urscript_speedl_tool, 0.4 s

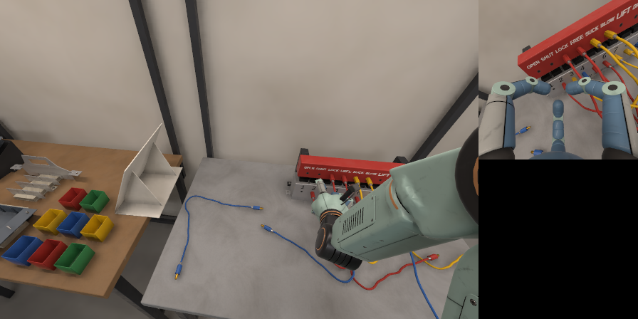R 283 500 408, 30 38 87, 47 74 -48, 27, tips 0 -22 132, 19 11 132, -18 11 132. Base. Camera 1565, 0 66 75, 100 0 0

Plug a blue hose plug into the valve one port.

speedl(in_tool([-0.203, -0.100, -0.093, -0.02, -0.76, -0.69]), a=5)
rq_move(205)
set_thumb([0.000, -0.007, 0.005])
set_index([0.008, 0.005, 0.008])
set_middle([-0.011, 0.005, 0.008])
set_base([0.000, 0.000, 0.000])
